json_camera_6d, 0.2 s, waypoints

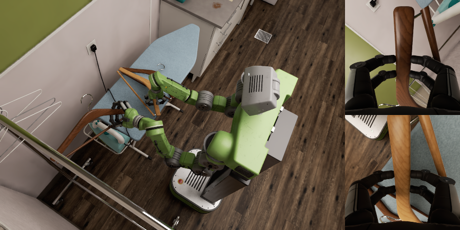R -112 -82 1532, -9 45 89, -97 14 -17, 25, tips 18 -21 129, 18 20 129, -18 20 129, -18 -21 130. L -287 -20 1152, -83 -32 47, -25 95 20, 24, tips 18 21 129, 18 -19 129, -18 -19 129, -18 22 130. Camera 2257, 10 -46 -88
{"right": {"position": [-0.112, -0.082, 1.532], "rotation": [0.202, 0.881, -0.427, -0.975, 0.139, -0.174], "gripper": 0.025, "thumb": [0.018, -0.021, 0.129], "index": [0.018, 0.020, 0.129], "middle": [-0.018, 0.020, 0.129], "ring": [-0.018, -0.021, 0.130]}, "left": {"position": [-0.287, -0.020, 1.152], "rotation": [0.506, -0.050, 0.861, -0.249, 0.947, 0.201], "gripper": 0.024, "thumb": [0.018, 0.021, 0.129], "index": [0.018, -0.019, 0.129], "middle": [-0.018, -0.019, 0.129], "ring": [-0.018, 0.022, 0.130]}}

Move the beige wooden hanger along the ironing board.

{"right": {"position": [-0.140, -0.046, 1.508], "rotation": [0.151, 0.886, -0.438, -0.983, 0.088, -0.161], "gripper": 0.010, "thumb": [0.018, -0.007, 0.121], "index": [0.018, -0.004, 0.116], "middle": [-0.018, -0.005, 0.115], "ring": [-0.018, 0.007, 0.112]}, "left": {"position": [-0.312, -0.020, 1.117], "rotation": [0.420, -0.188, 0.888, -0.218, 0.929, 0.300], "gripper": 0.009, "thumb": [0.018, 0.005, 0.120], "index": [0.018, 0.005, 0.114], "middle": [-0.018, 0.006, 0.114], "ring": [-0.018, -0.005, 0.112]}}
